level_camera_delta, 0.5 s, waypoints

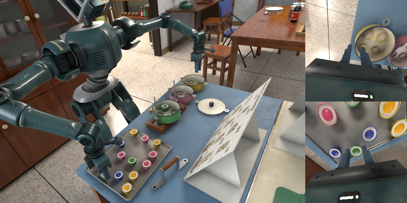R -257 634 454, 0 100 0, 60 0 -80, 36. L 233 578 1142, -1 100 -1, -60 -1 -80, 27. Base. Camera 667, -6 57 82, 99 11 0

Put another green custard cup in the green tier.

R500486500500500500494 L500500500 B500500500
